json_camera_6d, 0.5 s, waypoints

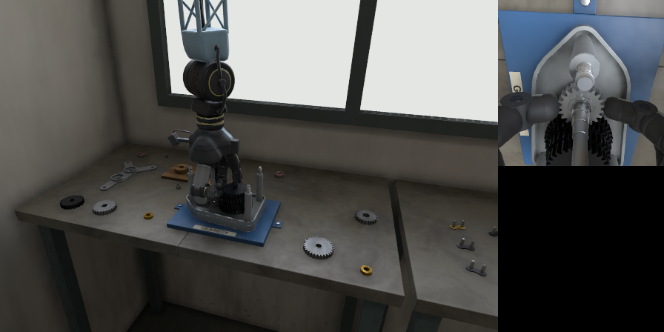R -86 73 806, -1 91 42, 30 -40 87, 41, tips 0 -33 157, 30 96 176, 0 31 161, -30 94 176. Camera 463, 1 -90 -43
{"arm": {"position": [-0.086, 0.073, 0.806], "rotation": [-0.954, -0.136, 0.267, 0.300, -0.400, 0.866], "gripper": 0.041, "thumb": [0.000, -0.033, 0.157], "index": [0.030, 0.096, 0.176], "middle": [0.000, 0.031, 0.161], "ring": [-0.030, 0.094, 0.176]}}

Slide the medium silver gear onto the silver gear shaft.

{"arm": {"position": [-0.079, 0.055, 0.798], "rotation": [-0.954, -0.136, 0.267, 0.300, -0.400, 0.866], "gripper": 0.050, "thumb": [0.000, -0.038, 0.160], "index": [0.030, 0.119, 0.162], "middle": [0.000, 0.036, 0.163], "ring": [-0.030, 0.116, 0.164]}}
